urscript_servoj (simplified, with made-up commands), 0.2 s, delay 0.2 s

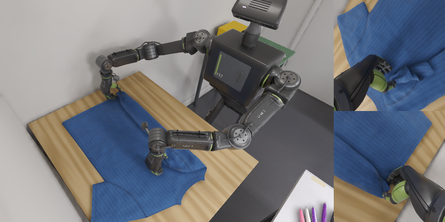R joints 42 55 -28 72 60 -100 1, 437 -477 36, -61 0 -79, 79 -1 -61, 33, tips 15 23 124, 21 71 125, 4 70 125, -13 70 121, -27 72 110. L joints 71 3 -68 49 62 -94 33, 536 21 39, -60 11 -79, -78 13 61, 32, tips 15 -23 125, 21 -71 126, 4 -70 125, -13 -70 122, -27 -72 109. Torso joints 391. Base. Camera 873 337 875, -50 -46 -74, -73 68 6
right: servoj([0.7346, 0.9618, -0.4954, 1.2585, 1.0400, -1.7397, 0.0140])
right: rq_move(168)
right: set_thumb([0.015, 0.023, 0.124])
right: set_index([0.021, 0.071, 0.125])
right: set_middle([0.004, 0.070, 0.125])
right: set_ring([-0.013, 0.070, 0.121])
right: set_little([-0.027, 0.072, 0.110])
left: servoj([1.2396, 0.0447, -1.1795, 0.8593, 1.0810, -1.6323, 0.5678])
left: rq_move(169)
left: set_thumb([0.015, -0.023, 0.125])
left: set_index([0.021, -0.071, 0.126])
left: set_middle([0.004, -0.070, 0.125])
left: set_ring([-0.013, -0.070, 0.122])
left: set_little([-0.027, -0.072, 0.109])
set_torso([0.391])
set_base([0.000, 0.000, 0.0000])

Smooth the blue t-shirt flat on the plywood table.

right: servoj([0.7661, 0.9492, -0.4936, 1.2425, 1.0234, -1.7214, 0.0051])
right: rq_move(171)
right: set_index([0.021, 0.070, 0.125])
right: set_ring([-0.013, 0.071, 0.121])
left: servoj([1.2590, 0.0330, -1.1787, 0.8266, 1.0594, -1.5981, 0.5490])
left: rq_move(171)
left: set_thumb([0.015, -0.023, 0.124])
left: set_index([0.021, -0.070, 0.126])
left: set_middle([0.004, -0.071, 0.126])
left: set_little([-0.028, -0.073, 0.109])
set_base([0.000, 0.000, 0.0001])
